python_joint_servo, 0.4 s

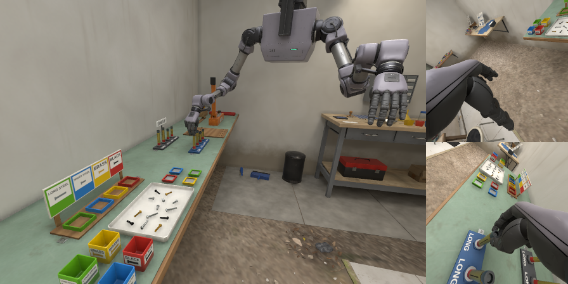R joints -17 30 94 36 -40 -9, 373 -432 114, -2 1 -100, 99 14 -2, 10, tips 15 36 123, 22 63 125, 5 58 124, -12 42 56, -28 40 51. L joints 25 25 91 25 -79 1, 592 425 353, 0 0 -100, -100 0 0, 96, tips 15 12 123, 26 -105 124, 5 -106 125, -16 -106 122, -40 -102 103. Torso joints 717. Base. Camera 1376 327 464, -81 -50 -31, -53 85 2
right.servo_j([-0.301, 0.527, 1.638, 0.625, -0.704, -0.157])
right.gripper.move(0.010)
right.move_thumb(0.015, 0.036, 0.123)
right.move_index(0.022, 0.063, 0.125)
right.move_middle(0.005, 0.058, 0.124)
right.move_ring(-0.012, 0.042, 0.056)
right.move_little(-0.028, 0.040, 0.051)
left.servo_j([0.428, 0.434, 1.595, 0.433, -1.375, 0.011])
left.gripper.move(0.096)
left.move_thumb(0.015, 0.012, 0.123)
left.move_index(0.026, -0.105, 0.124)
left.move_middle(0.005, -0.106, 0.125)
left.move_ring(-0.016, -0.106, 0.122)
left.move_little(-0.040, -0.102, 0.103)
torso.move(0.717)
base.move(0.000, 0.000, 0.000)

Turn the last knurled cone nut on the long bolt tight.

right.servo_j([-0.260, 0.265, 1.590, -0.264, -0.890, 0.959])
right.gripper.move(0.000)
right.move_thumb(0.018, 0.051, 0.118)
right.move_index(0.021, 0.051, 0.122)
right.move_middle(0.005, 0.054, 0.122)
right.move_little(-0.027, 0.040, 0.051)
left.servo_j([0.428, 0.433, 1.595, 0.432, -1.375, 0.010])
